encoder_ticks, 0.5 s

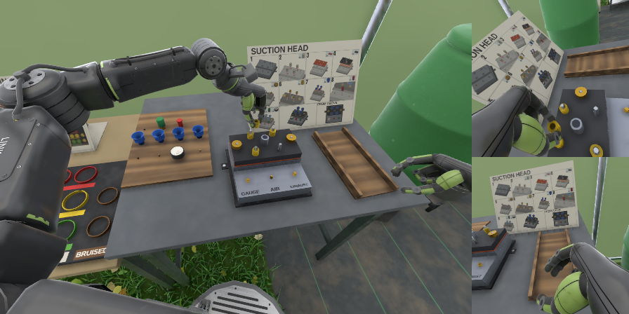R joints 2 61 12 98 -76 66 -170, 445 -351 104, -4 72 -70, 100 8 2, 37, tips 15 21 124, 23 73 125, 7 73 125, -10 40 66, -21 39 59. L joints 95 33 -90 87 93 -53 24, 554 34 153, -14 -20 -97, -81 58 0, 6, tips 15 -31 124, 16 -59 126, 6 -45 62, -10 -43 56, -22 -42 51. Torso joints 364. Base. Head 10 49. Camera 99 12 510, 65 12 -75, 18 -98 0
2072,2746,2184,3168,1179,2800,111,37,15,21,124,23,73,125,7,73,125,-10,40,66,-21,39,59,3125,2420,1022,3038,3111,1444,2316,6,15,-31,124,16,-59,126,6,-45,62,-10,-43,56,-22,-42,51,364,0,0,2048,2166,2604

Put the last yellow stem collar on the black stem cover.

2073,2747,2184,3171,1179,2800,115,37,15,21,124,23,73,125,7,73,125,-10,40,66,-22,39,59,3121,2327,1020,3041,3147,1454,2268,0,16,-48,119,18,-44,120,6,-45,63,-10,-43,56,-22,-42,51,363,0,0,2048,2165,2604
